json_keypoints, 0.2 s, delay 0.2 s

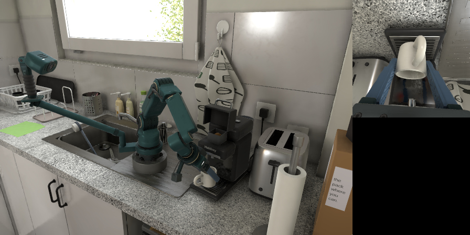R 226 186 78, -31 56 -76, -87 -49 0, 55. Camera 908 -76 569, -91 19 -36, 21 98 0
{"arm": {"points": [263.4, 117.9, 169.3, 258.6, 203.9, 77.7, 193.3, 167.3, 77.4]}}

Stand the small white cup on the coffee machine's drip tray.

{"arm": {"points": [249.4, 136.8, 156.0, 235.8, 219.9, 64.3, 180.2, 184.2, 64.0]}}
